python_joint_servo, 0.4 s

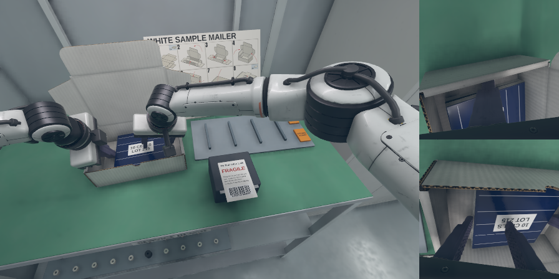R joints 89 -9 -108 64 80 -50 69, 552 171 903, 34 31 -89, -23 94 24, 61. L joints 91 62 -109 111 60 -60 -15, 517 313 894, 41 4 -91, 88 26 41, 0. Torso joints 402. Base. Head 0 48. Camera 149 0 1370, 67 0 -74, 0 -100 0
right.servo_j([1.557, -0.152, -1.893, 1.114, 1.401, -0.875, 1.209])
right.gripper.move(0.061)
left.servo_j([1.582, 1.086, -1.907, 1.936, 1.052, -1.052, -0.263])
left.gripper.move(0.000)
torso.move(0.402)
base.move(0.000, 0.000, 0.000)
head.move(-0.001, 0.836)

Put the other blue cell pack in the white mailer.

right.servo_j([1.549, -0.134, -1.896, 1.130, 1.396, -0.845, 1.208])
right.gripper.move(0.060)
left.servo_j([1.589, 1.100, -1.930, 1.937, 1.053, -1.011, -0.274])
torso.move(0.404)
